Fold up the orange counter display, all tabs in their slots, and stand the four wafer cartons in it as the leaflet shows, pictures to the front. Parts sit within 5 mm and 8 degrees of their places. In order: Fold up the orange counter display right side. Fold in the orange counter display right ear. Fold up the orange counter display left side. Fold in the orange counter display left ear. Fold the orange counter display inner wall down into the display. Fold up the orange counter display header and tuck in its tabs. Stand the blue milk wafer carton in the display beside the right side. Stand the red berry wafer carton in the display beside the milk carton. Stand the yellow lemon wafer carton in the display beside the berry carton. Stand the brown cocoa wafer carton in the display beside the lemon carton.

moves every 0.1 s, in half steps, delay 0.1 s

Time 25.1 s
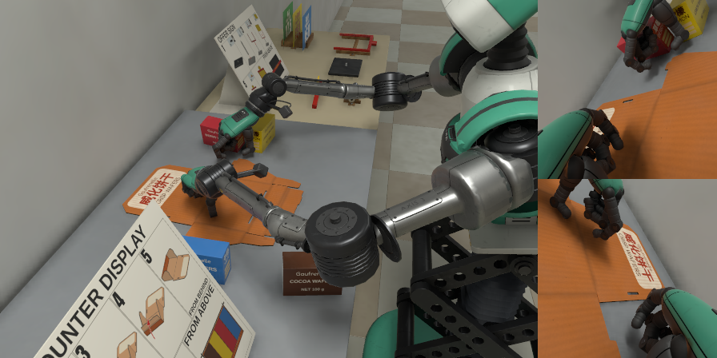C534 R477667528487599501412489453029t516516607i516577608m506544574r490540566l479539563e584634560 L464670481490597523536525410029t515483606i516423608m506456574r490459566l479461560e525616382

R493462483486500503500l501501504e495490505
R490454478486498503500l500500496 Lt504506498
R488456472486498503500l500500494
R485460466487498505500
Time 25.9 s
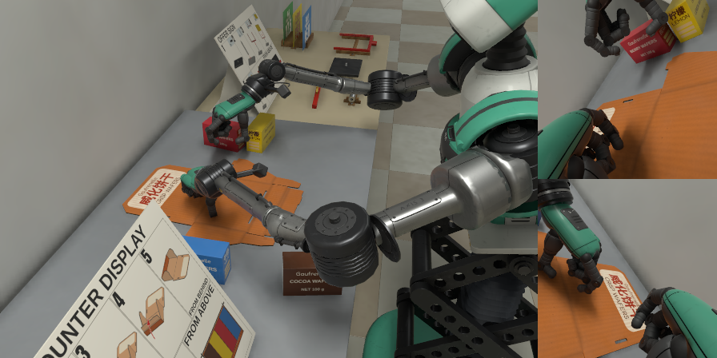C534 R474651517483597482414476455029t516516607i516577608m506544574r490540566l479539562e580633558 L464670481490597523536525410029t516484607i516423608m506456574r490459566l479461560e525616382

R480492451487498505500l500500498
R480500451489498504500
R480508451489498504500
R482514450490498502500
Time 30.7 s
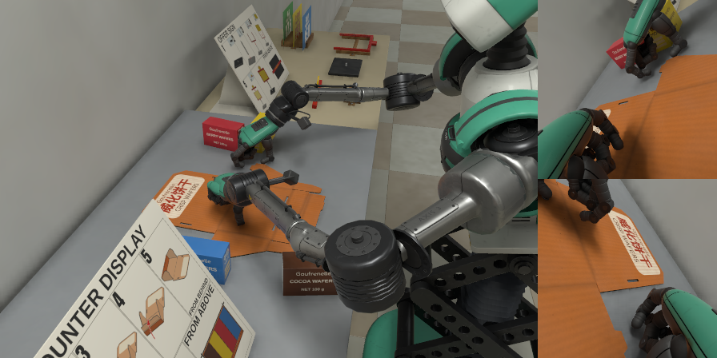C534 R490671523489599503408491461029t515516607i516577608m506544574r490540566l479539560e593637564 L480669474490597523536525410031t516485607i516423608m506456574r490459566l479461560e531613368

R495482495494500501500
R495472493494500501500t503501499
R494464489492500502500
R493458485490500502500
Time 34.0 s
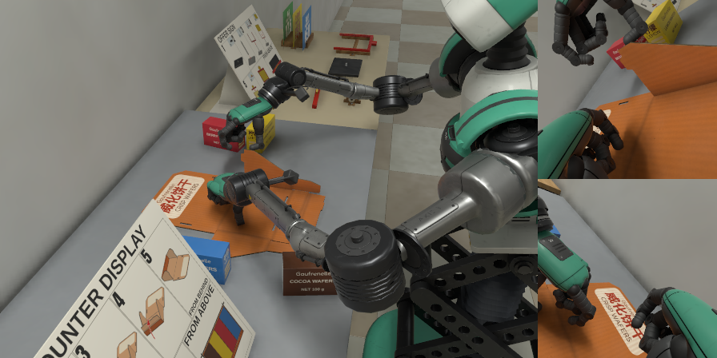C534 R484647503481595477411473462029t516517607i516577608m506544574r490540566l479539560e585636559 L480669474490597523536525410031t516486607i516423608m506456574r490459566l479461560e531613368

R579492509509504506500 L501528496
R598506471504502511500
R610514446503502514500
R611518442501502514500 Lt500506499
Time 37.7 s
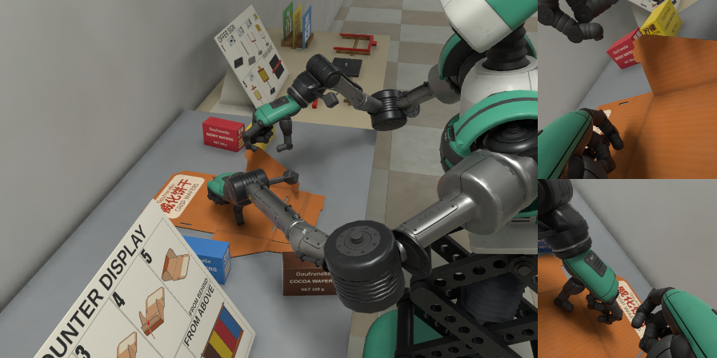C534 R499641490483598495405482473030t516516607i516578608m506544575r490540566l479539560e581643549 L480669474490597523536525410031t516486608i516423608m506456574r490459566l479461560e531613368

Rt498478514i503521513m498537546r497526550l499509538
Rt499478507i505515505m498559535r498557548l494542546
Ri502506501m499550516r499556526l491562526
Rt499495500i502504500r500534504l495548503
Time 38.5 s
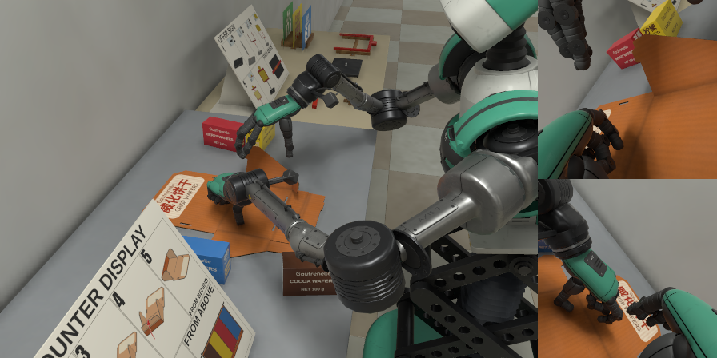C534 R499641490483598495405482473096t515489623i521602625m504606625r488605622l472602603e581643549 L480669474490597523536525410031t516486608i516423608m506456574r490459566l479461560e531613368

Rl500501500
hold
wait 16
R501502514t500508501i500499500m500496500r500496500l500497502 L503526507
R503502528t500513501i500494500m500490500r500490500l500492504 L508524519
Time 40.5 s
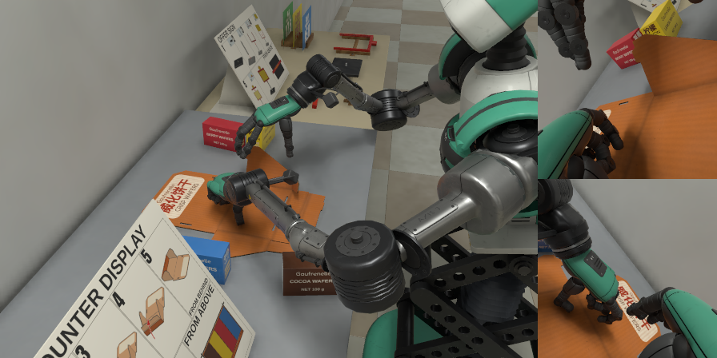C534 R499641490483598495405482473096t515488623i521602625m504606625r488607621l472603603e581643549 L480669474490597523536525410031t516486608i516423608m506456574r490459566l479461560e531613368

R505502536t500515501i500492500m500487501r500488500l500490505 L513522538
R507502535t500513500i501493499m500487500r500488500l500491504 L519524555
R507502537t500513500i501492499m500488500r500488500l500490502 L520524563t504503499
R507502537t500513500i500491500m500488500r500488500l500488501 L520524561t505503499
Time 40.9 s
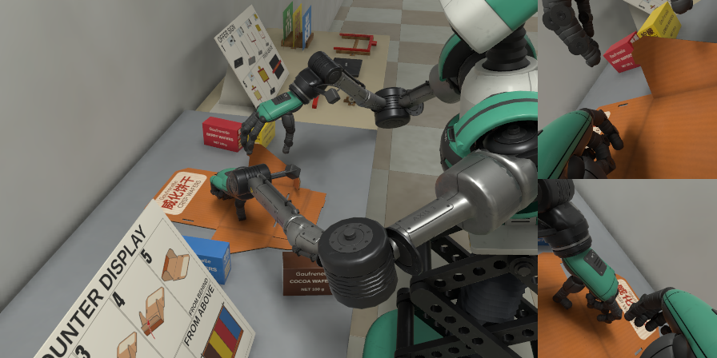C534 R500641496483598495405482473072t515505624i521592626m504592625r488593621l472592608e585643553 L481669480490597522536525410035t513489608i516423608m506456574r490459566l479461560e529614372

R507502535t500513500i500489500m500488500r500488500l500488500 L518524550
R506500533t500510500i500489500m500488500r500488500l500489500 L513524536t506503499e496512523
R504502522t500508500i500489500m500488500r500488500l500496500 L507524517t507503499
Rt500502500i500489500m500495500r500495500l500495500 L503522504
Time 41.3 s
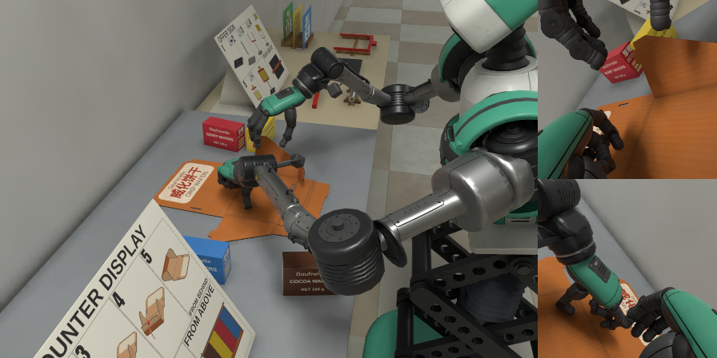C534 R503641503483598495405482473042t515520624i521579626m504576625r488577621l472576609e590642557 L484669490490597522536524410035t513490608i516423608m506456574r490459566l479461560e526616379

Rt500502500i500494500m500496500r500495500 L501512494504496499500t507503499
Rt500503499i500498499 L498498488502494498500
R498500500t501513497i500495498m500495499 L490480469500484498500
Rt500501500i500498500m500499500 L478464449498474498500
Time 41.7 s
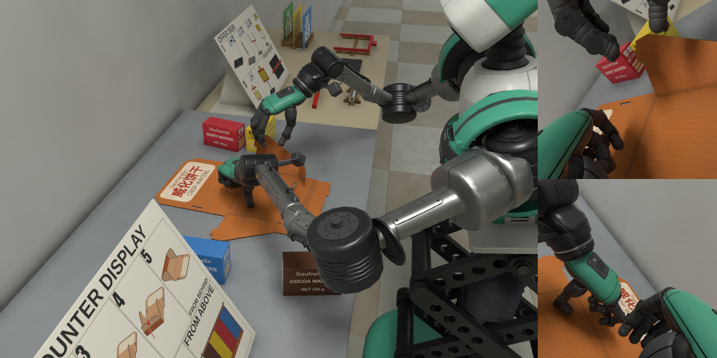C534 R503641504483598495405482473030t515524624i521569625m504569625r488569621l472572609e591642558 L484669489491597522537524410036t519490608i516423608m506456574r490459566l479461560e527615378

R494502499500498502500t500505499i500495499m500498499 L468462421493462497500t497495499
R486508501501496504500t499494501i500502501m500502500 L461472402491452496500t496493498
R472518501499490504500 L455484393489448496500t496493499e521480451
R460524504497486507500 L453492393487448494500t498497499
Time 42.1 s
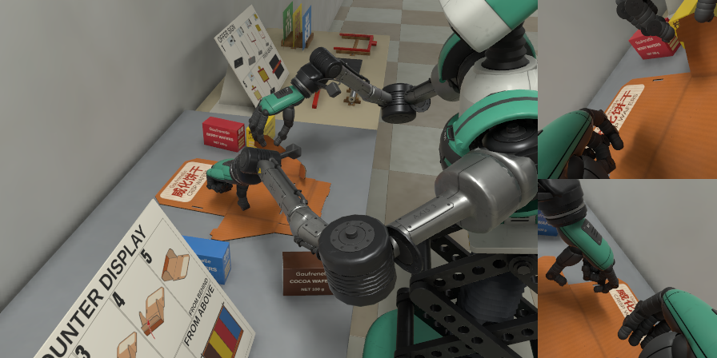C534 R501642504482598495406481472022t515530623i521565625m504567625r488569621l472571609e591642557 L478662474488598515559519422032t518487608i516423608m506456574r490459566l479461560e530613369

R454530505497484507500 L454502399487450494500
R454532503495484507500 L458508408489454496500
R459538500497486507500 L470512430491466496500
R469544498497490507500 L481510453493478497500
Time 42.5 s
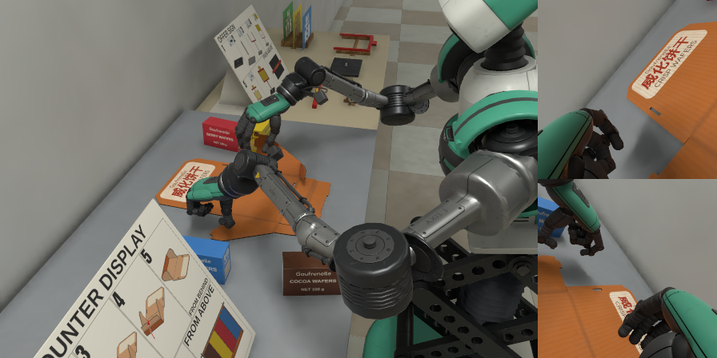C534 R492648505479597490411477462028t515525624i521568625m504569625r488568621l472571609e590643556 L468662453488599502584511446029t516484607i516423608m506456574r490459566l479461560e534610362

R481548496499494504500 L492506477496488499500
R491546494
R497538494
R499526496 L500500502
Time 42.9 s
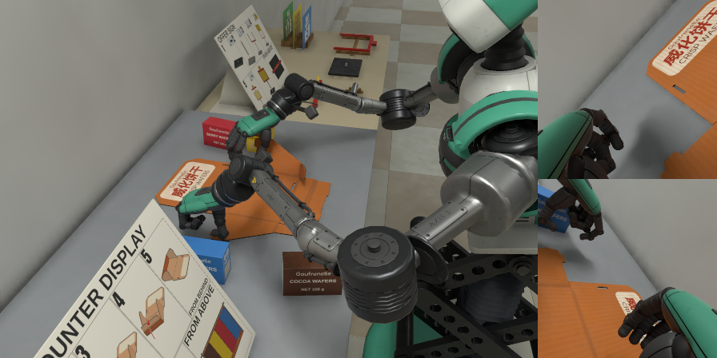C534 R487657504477597488413474457028t515525624i521568625m504569625r488568621l472571609e590646554 L465663446489599498589509456029t516484607i516423608m506456574r490459566l479461560e534610361

R500512498
hold
hold
hold
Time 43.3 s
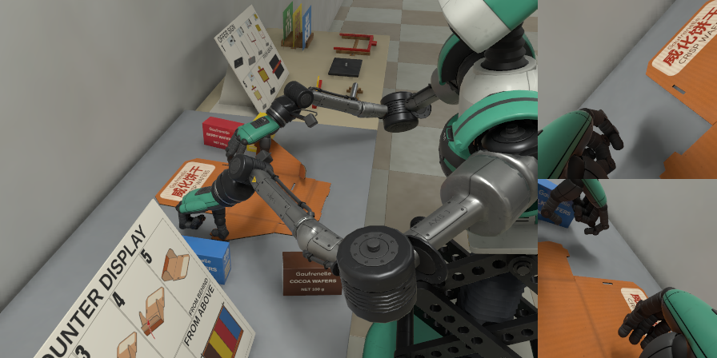C534 R487660503477597488413474457028t515525624i521568625m504569625r488568621l472571609e591647553 L465663446489599498589509455029t516484607i516423608m506456574r490459566l479461560e534610361

hold
hold
R504498499
hold
R502498500
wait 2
R507514503500502500500 L502514502
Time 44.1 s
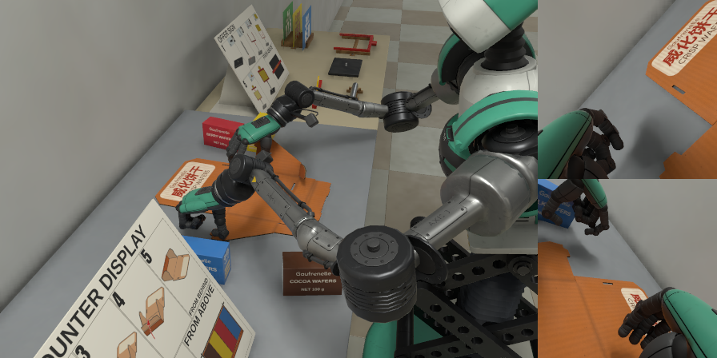C534 R487660503477597488413474457028t515525624i521568625m504569625r488568621l472571609e591647553 L465663446489599498589509455029t516484607i516423608m506456574r490459566l479461560e534610361

R511530506500504500500 L503526506500502500500
R509534506 L503534507500504500500
R505526503 L503532507
R502518502 L503528504e497504505
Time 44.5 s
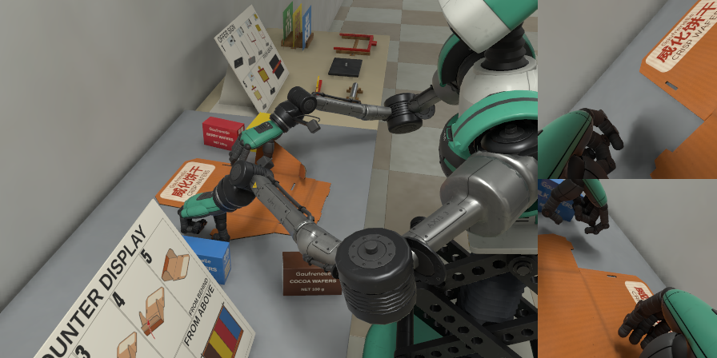C534 R489665504477597489413474459028t515525624i521568625m504569625r488568621l472571609e594648554 L466668447489599498588509454029t516484607i516423608m506456574r490459566l479461560e534612362

R500520500 L500518502
R498520498t500498501
R498520498 L498504500
Rt500497502
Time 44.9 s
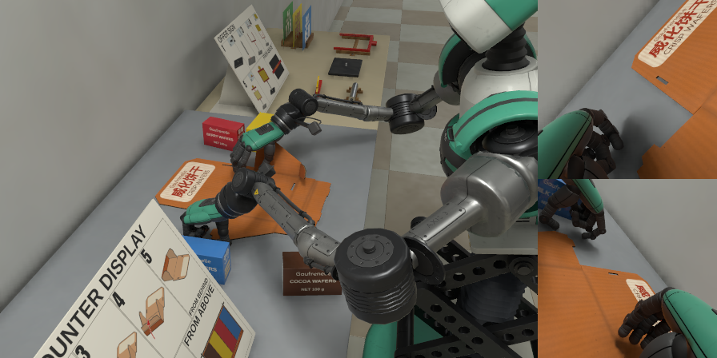C534 R489666505476596489413474459026t515527623i521568625m504569625r488568621l472571609e595649554 L467672448489599498588509454029t516484607i516423608m506456574r490459566l479461560e534613363

Rt500496502
hold
Rt500495502
L496504499
Rt501494502 L494504499t500499500
hold
Rt501493501
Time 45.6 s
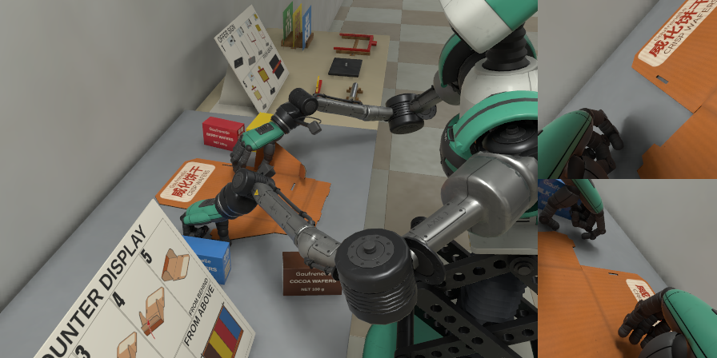C534 R489665505476597489413474459026t515528625i521568625m504569625r488568621l472571609e595648554 L466672448489599498588509454029t516484607i516423608m506456574r490459566l479461560e534613363

L496504501
Rt501492501
L496504503t500501500
R498524498t501492501 L498506511
R498526498t501491501 L501506516
L503506518
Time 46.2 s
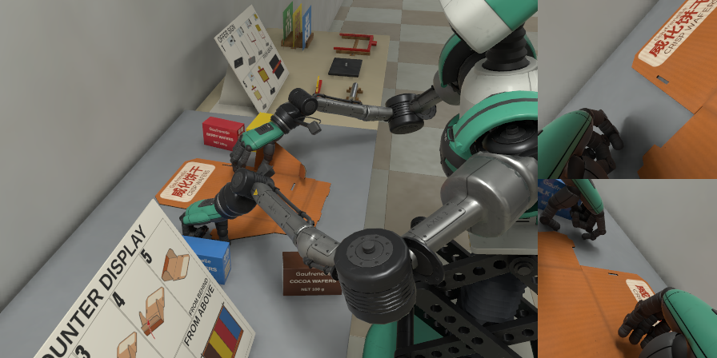C534 R489665504476597489413474459027t515527624i521568625m504569625r488568621l472571609e595648554 L466672448489599498588509454028t515483607i516423608m506456574r490459566l479461560e533613363

L503504514
Rt501491502 L500498508502502500500t502501500
L500488508
Rt501491502 L500478508504504499500t504501500
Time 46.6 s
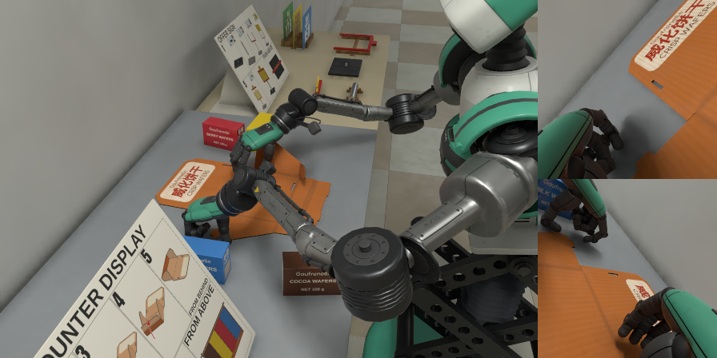C534 R489665504476597489413474459027t515526624i521568625m504569625r488568621l472571609e595648554 L467672450489599498588509453028t513483607i516423608m506456574r490459566l479461560e533614364

R500526500t501491502 L500468510507506497500
L503462514509508496500t505501500
Rt501490502 L504458522509508496500t505501500
L505456527511510496500t506501500
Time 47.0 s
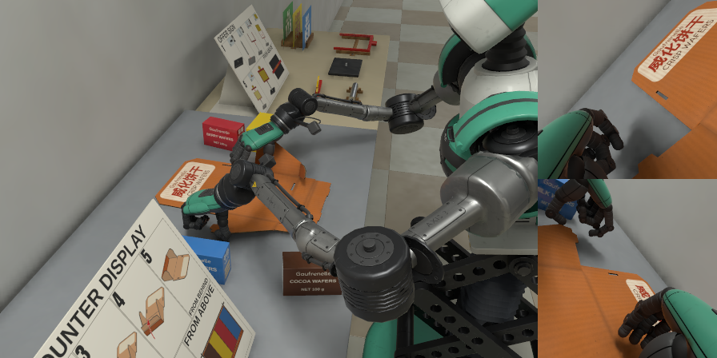C534 R489665504476597489413474459027t515526624i521568625m504569625r488568621l472571609e595648554 L467666451491600503586510450029t514484607i516423608m506456574r490459566l479461560e533612363

L509456535511510496500
L510458541511512496500t507500500
L513464548513512493500
Rt502489502 L514472552513510493500t508500500e489492516
